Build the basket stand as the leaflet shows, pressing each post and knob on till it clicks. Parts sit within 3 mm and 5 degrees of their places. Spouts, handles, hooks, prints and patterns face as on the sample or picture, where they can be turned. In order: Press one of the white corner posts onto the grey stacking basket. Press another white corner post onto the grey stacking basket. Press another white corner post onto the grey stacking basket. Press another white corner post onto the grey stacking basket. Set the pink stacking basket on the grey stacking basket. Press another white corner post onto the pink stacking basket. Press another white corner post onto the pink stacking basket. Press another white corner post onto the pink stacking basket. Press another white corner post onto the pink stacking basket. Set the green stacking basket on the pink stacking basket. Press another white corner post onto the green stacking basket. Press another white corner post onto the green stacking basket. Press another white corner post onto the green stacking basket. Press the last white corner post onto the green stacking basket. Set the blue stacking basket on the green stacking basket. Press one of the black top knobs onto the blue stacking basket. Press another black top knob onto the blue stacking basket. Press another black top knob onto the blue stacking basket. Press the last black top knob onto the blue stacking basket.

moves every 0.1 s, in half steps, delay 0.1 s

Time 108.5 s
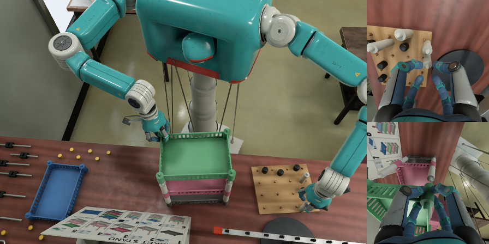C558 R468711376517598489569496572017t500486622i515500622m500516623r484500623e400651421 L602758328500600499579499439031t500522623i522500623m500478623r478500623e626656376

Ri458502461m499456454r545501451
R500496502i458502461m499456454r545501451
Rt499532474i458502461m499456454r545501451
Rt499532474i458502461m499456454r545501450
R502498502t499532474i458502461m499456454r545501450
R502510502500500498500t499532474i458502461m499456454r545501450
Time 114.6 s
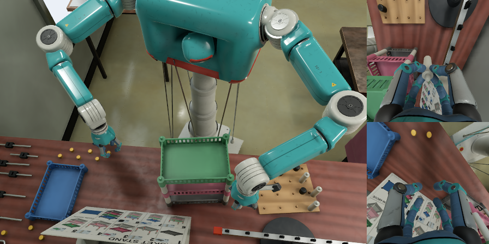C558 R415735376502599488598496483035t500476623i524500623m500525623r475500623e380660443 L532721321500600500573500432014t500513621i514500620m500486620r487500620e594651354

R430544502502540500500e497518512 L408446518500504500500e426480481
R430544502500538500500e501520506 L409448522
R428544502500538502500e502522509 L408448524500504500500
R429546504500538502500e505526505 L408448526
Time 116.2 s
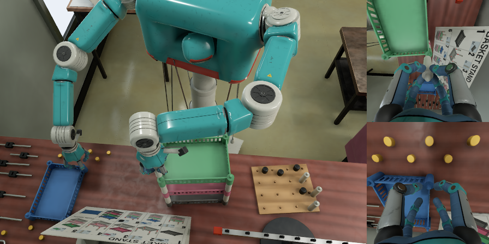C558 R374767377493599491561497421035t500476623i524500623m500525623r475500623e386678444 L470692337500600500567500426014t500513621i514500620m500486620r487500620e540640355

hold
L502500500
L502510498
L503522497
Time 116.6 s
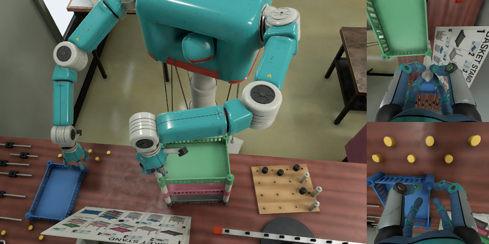C558 R373767377493599491561497421035t500476623i524500623m500525623r475500623e386678444 L469692337500600500567500426014t500513621i514500620m500486620r487500620e540640355

L501526496
L500520500
L502516502
L501514504
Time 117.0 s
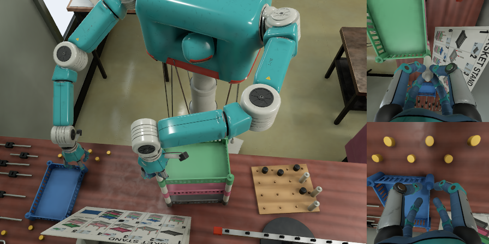C558 R373767377493599491561497421035t500476623i524500623m500525623r475500623e386678444 L470697336500600500567500426014t500513621i514500620m500486620r487500620e539643355

L499516504
L500518502
L502522502
L502530502
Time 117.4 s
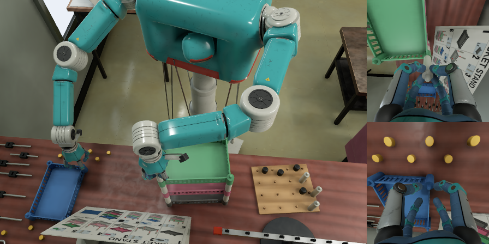C558 R374767377493599491561497421035t500476623i524500623m500525623r475500623e386678444 L469700336500600500567500426014t500513620i514500620m500486620r487500620e539644355

L502532500
hold
hold
L502510502
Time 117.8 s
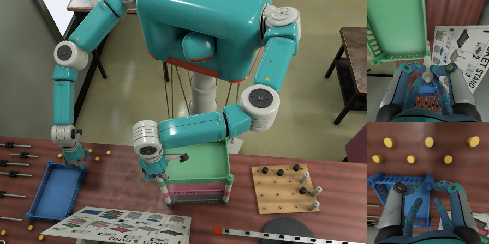C558 R374767377493599491561497421035t500476623i524500623m500525623r475500623e386678444 L469700337499600499567500426013t500513620i514500619m500486620r487500620e539644355

L502492502
L500490502
hold
hold
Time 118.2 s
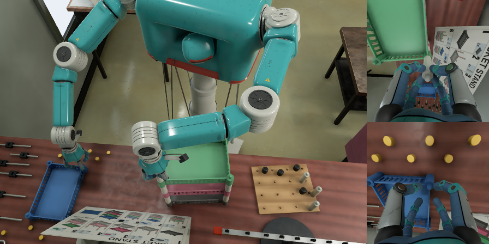C558 R373767376493599491561498421035t500476623i524500623m500525623r475500623e386678444 L469700336500600500567500426014t500513620i514500620m500486620r487500620e539644355

hold
Lt500473479i464500467m500537466r537500466
L500500500t500486491i479500487m500521487r521500487
L500502502t500501500i499500500m500501500r501500500
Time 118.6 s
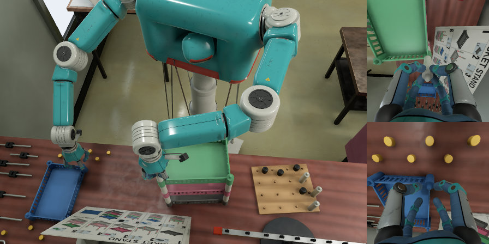C558 R373767376493599491561498421035t500476623i524500623m500525623r475500623e386678444 L469700337500600500567500426014t500513620i514500620m500486620r487500620e539644355

Lt500501500i501500500m500499500r499500500
Lt500502500i502500500m500498500r498500500
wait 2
Lr500500499
Lt500499499
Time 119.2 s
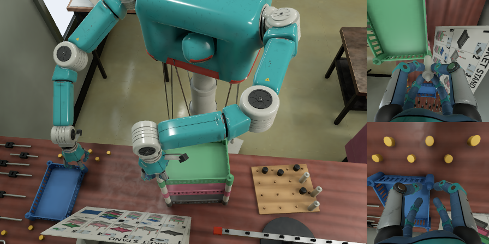C558 R373767377493599491561497421035t500476623i524500623m500525623r475500623e386678444 L469700336500600500567500426020t500517621i517500621m500483621r484500621e539644355

L502496502
L502478502
L503454503
L514430503500502500500
L533424508500506500500t500501501i501500500m500498500r498500501
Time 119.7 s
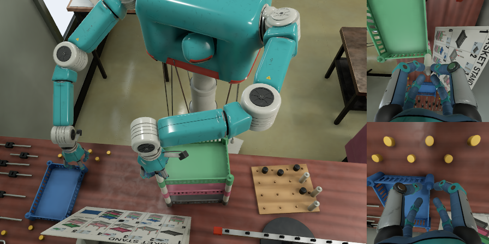C558 R373767376493599491561497421035t500476623i524500623m500525623r475500623e386678444 L470694337500600500567500426019t500516620i517500621m500483621r483500620e540642355

L565452511500508500500t500504502i503500501m500496501r496500502
L593492513500510500500t500505502i504500502m500496502r495500502
L605522516500512500500t500504502i504500502m500496502r496500502
L603536517500512500500
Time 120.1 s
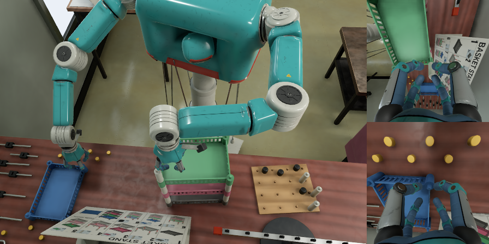C558 R373767377493599491561497421035t500476623i524500623m500525623r475500623e386678444 L485688339500600500562500422027t500520622i520500622m500480622r480500622e553637351

L601540517500512500500t500502501i502500501
L601540517500514498500
L601540517500514498500r499500500
L601540517500512500500
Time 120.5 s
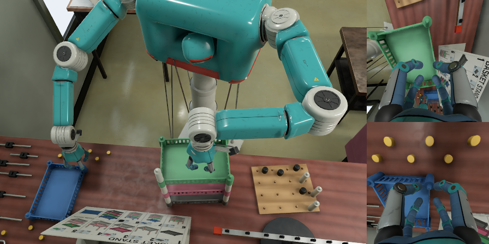C558 R373767377493599491561497421035t500476623i524500623m500525623r475500623e386678444 L507697342500600499554499416031t500522623i522500623m500478623r478500623e576641350

L601540517500512500500
L601540517500512500500
L601540517500512500500
L601540517502512500500
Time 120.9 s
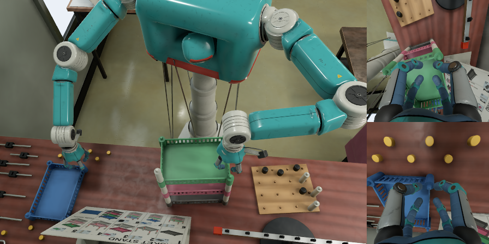C558 R373767377493599491561497421035t500476623i524500623m500525623r475500623e386678444 L528706346500600499546499411031t500523623i522500623m500478623r477500623e597643355

L601540517500512498500
L601540517500512498500
L601540515500512500500
L601540515500512500500
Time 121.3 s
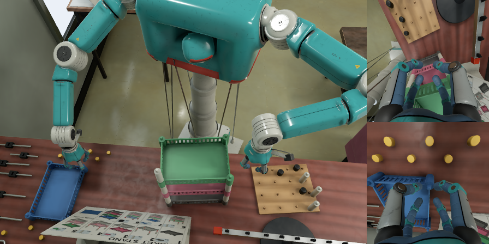C558 R373767377493599491561497421035t500476623i524500623m500525623r475500623e386678444 L547714349500600500539500408031t500523623i522500623m500478623r477500623e615642365

L601540517500514500500
L599540516500514500500
L599540516500512500500
L601540517500512500500
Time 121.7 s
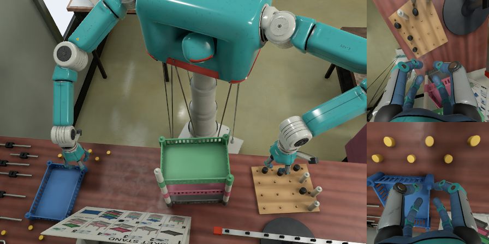C558 R374767377493599491561497421035t500476623i524500623m500525623r475500623e386678444 L569723352500600500530500405031t500523623i522500623m500478623r477500623e629637378

L601540515500512500500
L601542517500512500500
L599546516500512500500
L593552515500512500500
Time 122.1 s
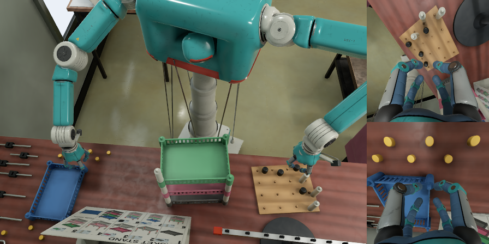C558 R374767377493599491561497421035t500476623i524500623m500525623r475500623e386678444 L593734356500600500520500402031t500523623i522500623m500478623r477500623e635632388

L575568511498512500500
L555584509498512500500
L532584505500508498500e490550471
L514570503500504498500e491548475
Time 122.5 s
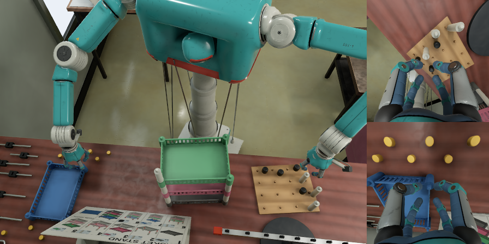C558 R374767377493599491561497421035t500476623i524500623m500525623r475500623e386678444 L608750358500600500512500401031t500523623i522500623m500478623r477500623e637635389

L502540498e495532487
L501518504500502500500
L500504502
hold
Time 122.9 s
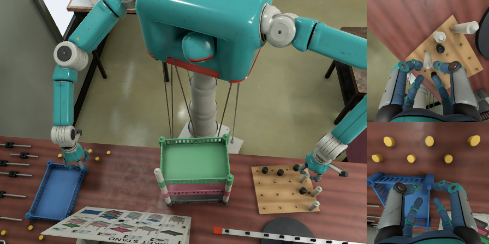C558 R374767377493599491561497421035t500476623i524500623m500525623r475500623e387678444 L609758358500600500510500400031t500523623i522500623m500478623r477500623e635643385

hold
hold
L500514502
L500532502
L500542502
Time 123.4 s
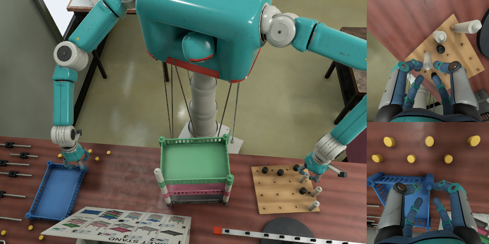C558 R374767377493599491561497421035t500476623i524500623m500525623r475500623e387678444 L609761358500600500510500400031t500523623i522500623m500478623r477500623e635644385

L500538502
L500522502
hold
L502498500
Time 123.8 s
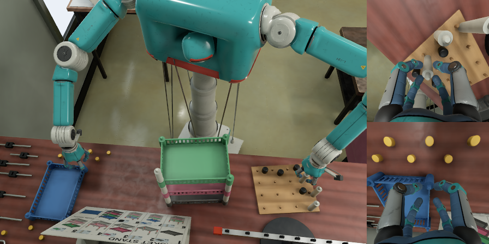C558 R374767377493599491561497421035t500476623i524500623m500525623r475500623e387678444 L609767358500600500510500400031t500523623i522500623m500478623r477500623e633650383

hold
Lt500496500i496500500m500504500r504500500
Lt500489500i489500500m500511500r511500500
Lt500490496i486500494m500513495r513500495
Lt500497500i497500500m500502500r502500500
Lt500492496i490500495m500511495r510500495
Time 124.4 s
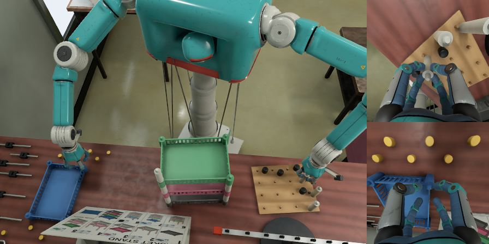C558 R373767377493599491561497421035t500476623i524500623m500525623r475500623e387678444 L609767358500600500510500400019t500516623i516500623m500484623r483500623e633651383

Lt500479488i472500481m500529481r528500482
Lt500469476i459500462m500541462r540500463
Lt500467472i458500457m500542456r542500458
Li459500458m500542457
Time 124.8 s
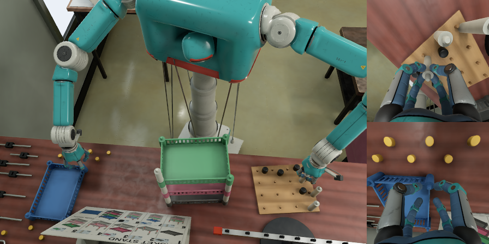C558 R373767377493599491561497421035t500476623i524500623m500525623r475500623e387678444 L609767358500600500510500400014t500514622i514500622m500486622r486500622e633651383

Lr541500459
Lt500469473
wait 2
L500480502
L500460502
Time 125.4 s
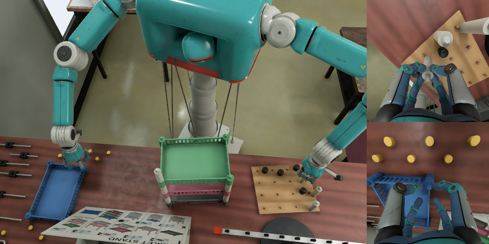C558 R374767377493599491561497421035t500476623i524500623m500525623r475500623e387678444 L609767358500600500510500400013t500513622i513500622m500486622r486500622e633650383

L500432500
L500410500
L500396502
L501390504
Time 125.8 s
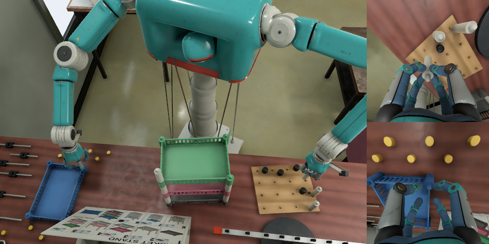C558 R374767377493599491561497421035t500476623i524500623m500525623r475500623e387678444 L609754358500600500510500400013t500513622i513500622m500486622r486500622e636640387

L500388502
L500388502
L498388502
L491390502e502446556
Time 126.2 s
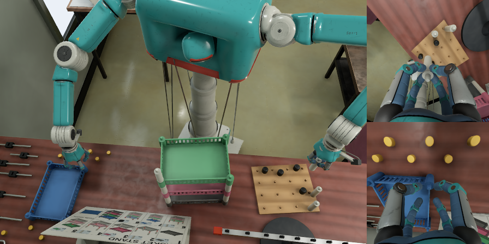C558 R374767377493599491561497421035t500476623i524500623m500525623r475500623e387678444 L609731358500600500510500400013t500513622i513500622m500486622r486500622e637623396

L468400505e500464545
L443414507
L422438511
L405460511500498500500
